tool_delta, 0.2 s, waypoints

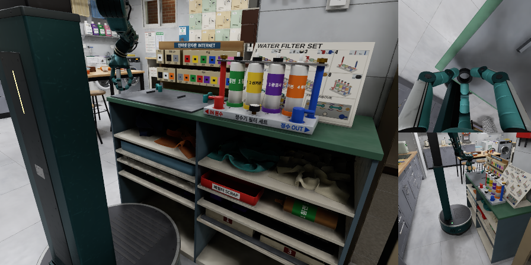R -382 174 1097, 0 100 0, 93 0 -37, 26, tips 0 -21 152, 19 11 152, -18 11 152. Base. Camera 983, 1 35 94, 100 -2 0

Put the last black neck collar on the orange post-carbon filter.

R494551477500500510485t500509496i487493494m513492493 B500500500
